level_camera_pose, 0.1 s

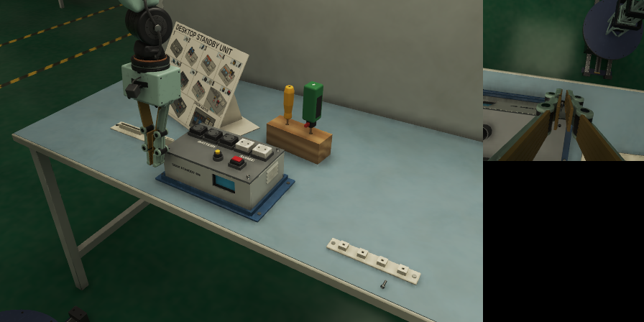R -239 650 984, -7 99 -10, -84 0 55, 8. Base. Camera 759, -1 56 83, 100 2 0
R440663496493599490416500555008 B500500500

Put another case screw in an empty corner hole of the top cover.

R441661498493599490416500555006
